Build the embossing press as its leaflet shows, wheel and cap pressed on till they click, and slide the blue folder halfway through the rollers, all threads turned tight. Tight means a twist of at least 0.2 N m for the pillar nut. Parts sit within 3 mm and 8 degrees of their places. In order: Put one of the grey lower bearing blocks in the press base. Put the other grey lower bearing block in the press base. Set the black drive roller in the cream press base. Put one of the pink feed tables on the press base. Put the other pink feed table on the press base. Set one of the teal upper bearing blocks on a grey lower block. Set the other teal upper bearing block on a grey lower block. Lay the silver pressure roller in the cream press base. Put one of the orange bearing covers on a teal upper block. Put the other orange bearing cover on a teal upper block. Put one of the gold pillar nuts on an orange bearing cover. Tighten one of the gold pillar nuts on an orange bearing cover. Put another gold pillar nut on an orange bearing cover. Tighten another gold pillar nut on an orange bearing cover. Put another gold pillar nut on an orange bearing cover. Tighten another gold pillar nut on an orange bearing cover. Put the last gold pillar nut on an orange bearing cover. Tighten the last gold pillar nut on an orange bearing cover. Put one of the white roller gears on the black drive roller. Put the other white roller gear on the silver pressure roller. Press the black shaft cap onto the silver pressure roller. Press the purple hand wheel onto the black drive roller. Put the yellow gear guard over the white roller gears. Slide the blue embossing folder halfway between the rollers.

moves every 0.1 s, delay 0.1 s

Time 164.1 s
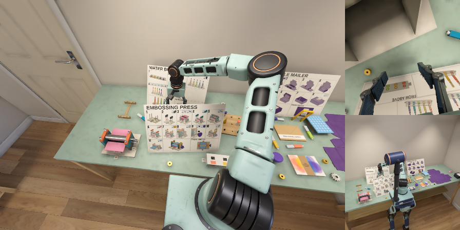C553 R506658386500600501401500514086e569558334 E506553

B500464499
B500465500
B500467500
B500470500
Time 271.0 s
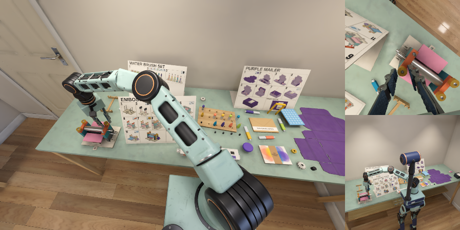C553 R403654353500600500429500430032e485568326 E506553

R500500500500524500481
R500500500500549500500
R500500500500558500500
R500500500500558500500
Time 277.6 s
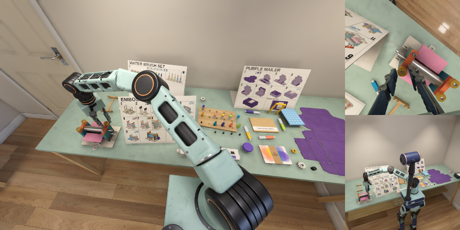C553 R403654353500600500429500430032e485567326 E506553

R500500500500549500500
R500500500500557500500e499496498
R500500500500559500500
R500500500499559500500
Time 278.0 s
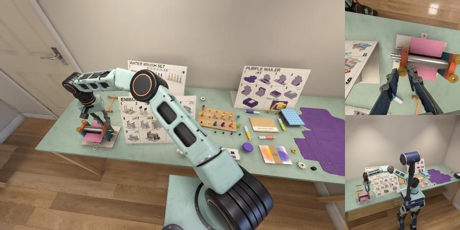C553 R403654353500600500402500480024e485566325 E506553

R500500500500558500500
R500500500500558500500
R500500500500559500500
R500500500500558500500e497496496
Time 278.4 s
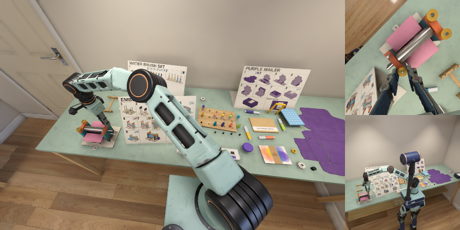C553 R403654353500600499431500572024e483562322 E506553

R500500501500558500500
R500500501500558500500
R500500501500558500500
R500500501500559500500
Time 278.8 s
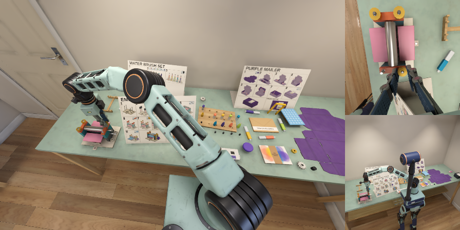C553 R403654353500600500512500599024e481560320 E506553

R500500501500558500500
R500500501500558500500
R500500501500558500500e497497496
R500499501500558500500
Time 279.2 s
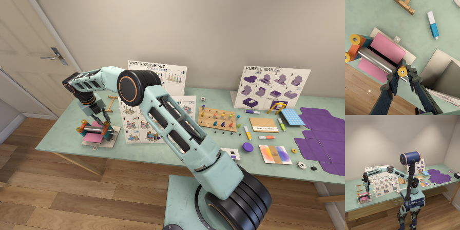C553 R403654353500600500578500562023e479558317 E506553

R500499501500558500500
R500499501500558500500
R500499501500558500500
R500499501500559500500
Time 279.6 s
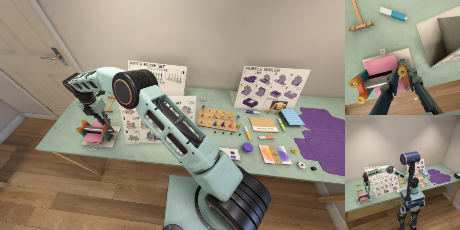C553 R403655353500600499598500479023e477557315 E506553

R500499501500558500500
R500499501500558500500
R500499501500558500500
R500499502500559500500e495499494
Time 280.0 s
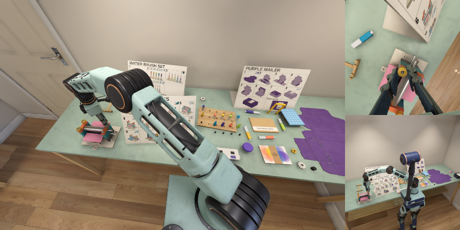C553 R403655353499600499546500411023e474555311 E506553

R500499502500555500500
R500499502500534500500
R500499502500511500500
hold
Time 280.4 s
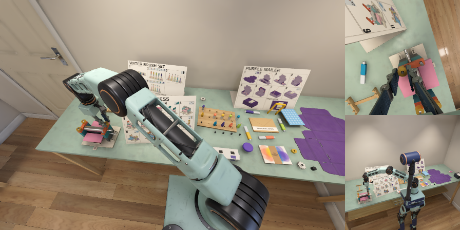C553 R403655353500600499474499403023e472554308 E506553

hold
R500500500500500500500
hold
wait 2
R500499501500475500510
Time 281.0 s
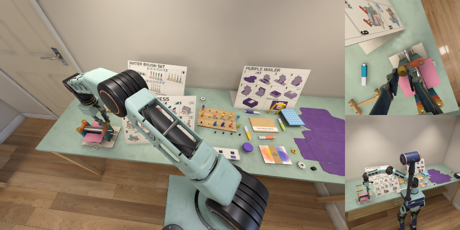C553 R403655353500600499472499404023e472554308 E506553

R500499502500450500509
R500499501501442500500
R501500499500442500500
R500500499500441500500
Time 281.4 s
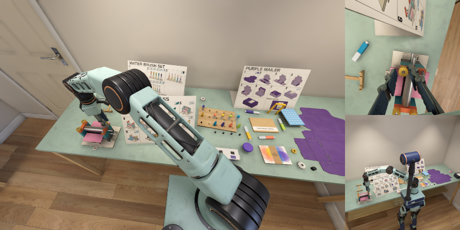C553 R403654353500600500551500414032e475555311 E506553

R500501500500442500500
R501501500500442500500
R500500499500442500500e507505510
R500500500500442500500
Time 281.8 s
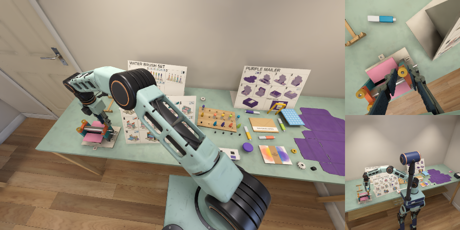C553 R403654353500600500597500474032e477556314 E506553

R500500500500441500500
R500500500500441500500
R500501499501443500500
R500501500501442500500
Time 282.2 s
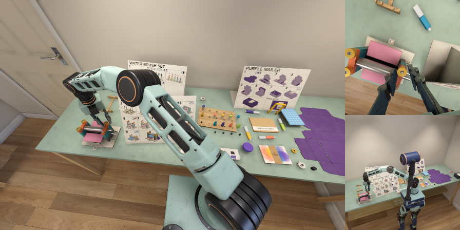C553 R403654353499600500574501567032e480558318 E506553

R500500500500441500500
R500500500500441500500e506507509
R500500499500443500500
R500500500500442500500
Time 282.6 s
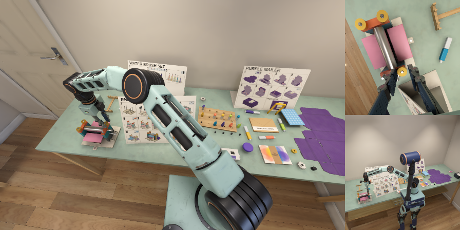C553 R403655353499600499495501600032e482561321 E506553

R499500500501441500500
R500500500501441500500
R500501499500442500500
R500501500500442500500e504508506
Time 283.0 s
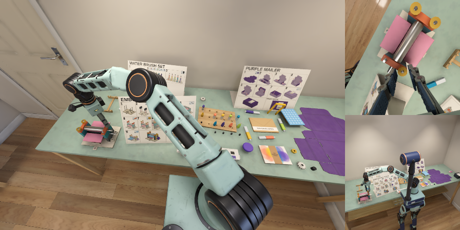C553 R403654353499600500426500568032e483562323 E506553

R500500500501442500500
R501500500501442500500
R500500499500442500500
R499500500500442500500e503509505
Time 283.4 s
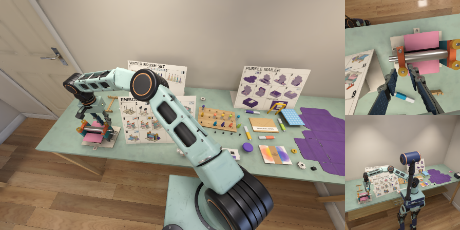C553 R403655353500600500401499485032e485565325 E506553

R500500500500447500500
R500501500500467500500
R500500500500488500500
hold
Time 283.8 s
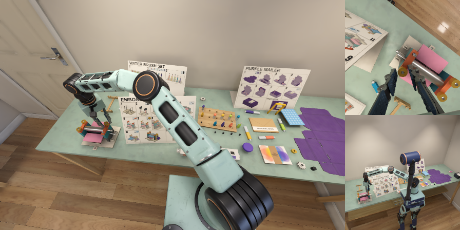C553 R403655353500600499428499430032e486568326 E506553

hold
R500500500500525500481
R500500500500550500500
R500500500500558500500
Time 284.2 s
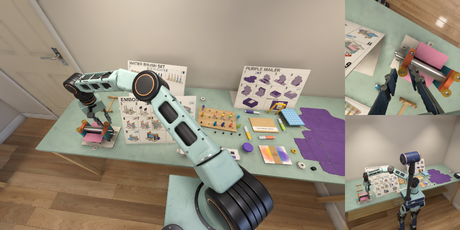C553 R403655353500600499413499450029e485567326 E506553

R500500501500558500500e498496497
R500499501500558500500
R501499501500558500500
R501499501500559499500
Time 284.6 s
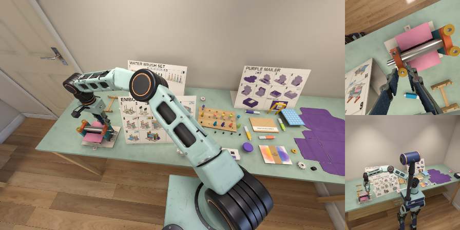C553 R403655353499600499406499535025e484564324 E506553

R501499501500559499500
R501499501500559500500e498494496
R502499501500558500500
R502499501499559500500
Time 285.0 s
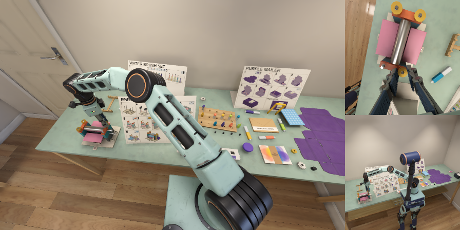C553 R403655353499600500468500595025e483562322 E506553

R502499500499558499500
R502499500499558499500
R502499500500558499500
R502499500500558500500e496495495
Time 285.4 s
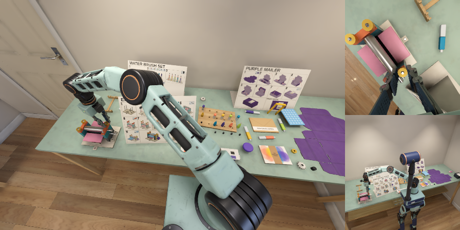C553 R403655353499600500554501584025e481559319 E506553

R502499500499558500500
R501499500499558500500
R501499500500558500500
R501499500500559500500
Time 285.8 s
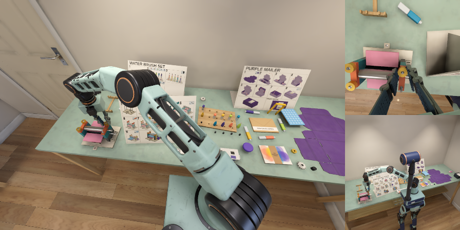C553 R403655353499600499599501512025e479557316 E506553

R501499500500558500500
R501499500500559500500e495497494
R500499500500558500500
R500499500499558500500
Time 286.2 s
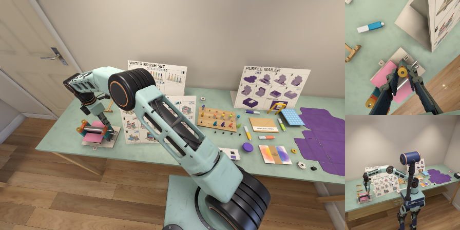C553 R403655353499600500563500423025e476555312 E506553

R500499500499557500500
R500498501500558500500
R500498501500554500500
R500498501500533500500
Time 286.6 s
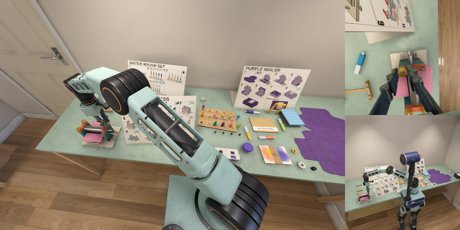C553 R403655353499600499492499400025e473554309 E506553

R500498501500511500500
hold
hold
R500498501500475500510
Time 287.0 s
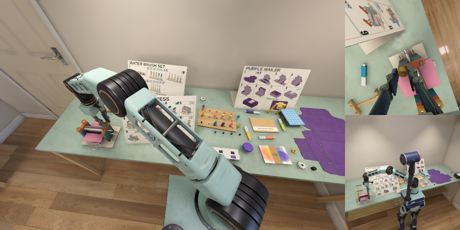C553 R403655353500600499473499404025e472554308 E506553

R500498501501450500507
R500500501500442500500
R499501499500441500500e507504511
R500501499500441500500
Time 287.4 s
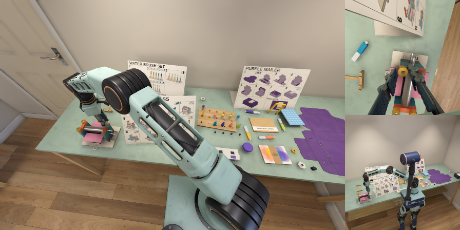C553 R403655353499600499541500409032e474554310 E506553

R501500499500442500500
R500501500500442500500
R500501500501443500500
R500500500501442500500
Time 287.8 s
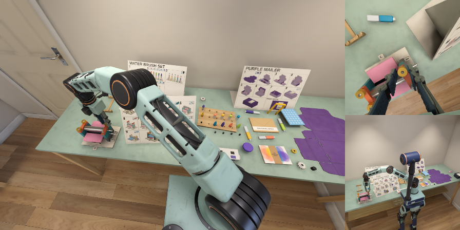C553 R403655353499600499596500474032e477556314 E506553

R500499500500441500500e506506510
R500501500500442499500
R500501500500442500500
R500500499500441500500
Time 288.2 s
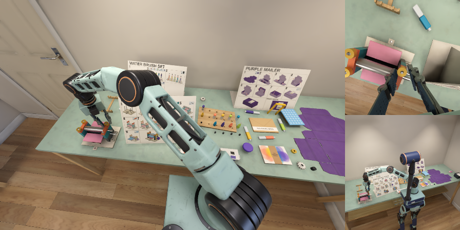C553 R403655353500600500581500558032e479558317 E506553

R500500500500441500500
R500500500500442500500e505507507
R500501500500443500500
R500500500501442500500
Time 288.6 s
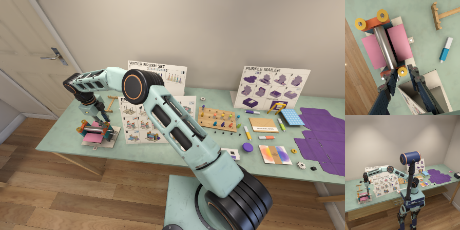C553 R403655353500600499495501600032e482561321 E506553

R500500499501441500500
R500500499500442500500
R500500500500442500500e506509508
R500500500500442500500
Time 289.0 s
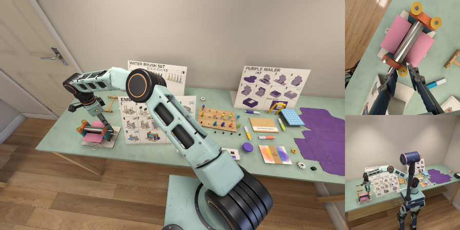C553 R403655353500600500427500568032e483562323 E506553

R500500500500442500500
R500501500500442500500
R500500500501442500500
R500500500500441500500
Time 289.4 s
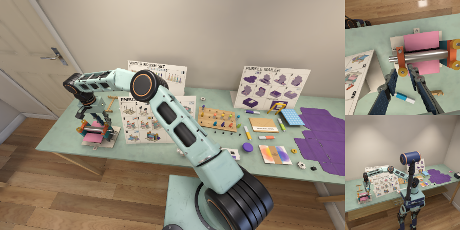C553 R403655353500600500403500476032e485566325 E506553

R500500500500445500500
R500501500500466500500
R500500500500489500500
hold
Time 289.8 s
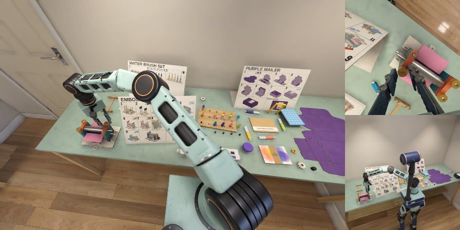C553 R403655353500600499429500430032e485567326 E506553

hold
R500500500500521500481e502501501
R500500500500542500500
R500500500500548500500
